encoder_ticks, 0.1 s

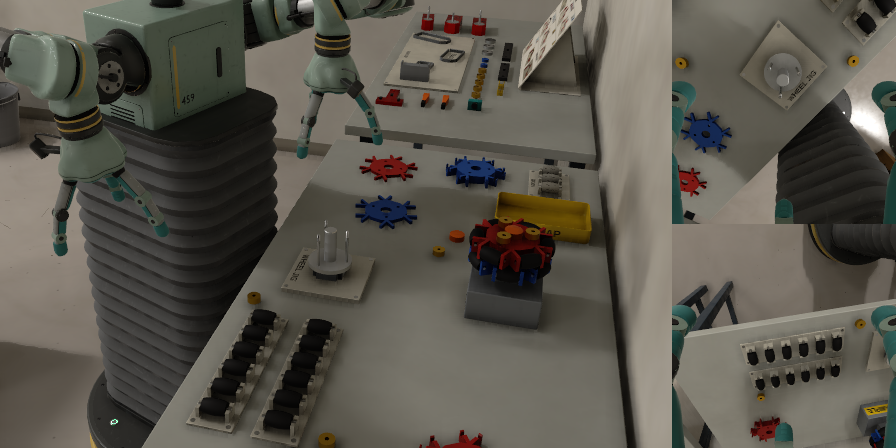R joints 5 119 -6 113 -82 87 98, 347 -450 1088, 8 14 -99, 28 95 15, 142, tips 0 -82 147, 71 41 147, -71 41 147. L joints 109 6 -85 87 -113 121 -48, 450 -47 1115, 0 0 -100, 0 -100 0, 142, tips 0 82 147, 71 -41 147, -71 -41 147. Torso joints 363. Base. Camera 1158 -1076 1651, -48 72 -50, 82 57 2
2110,3397,1984,3335,1111,3033,3160,142,0,-82,147,71,41,147,-71,41,147,3285,2115,1082,3041,763,3420,1504,142,0,82,147,71,-41,147,-71,-41,147,363,0,0,2048

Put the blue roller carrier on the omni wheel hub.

2226,3325,1865,3288,1101,3066,3154,142,0,-82,147,71,41,147,-71,41,147,3285,2116,1082,3041,763,3420,1503,142,0,82,147,71,-41,147,-71,-41,147,363,0,0,2048
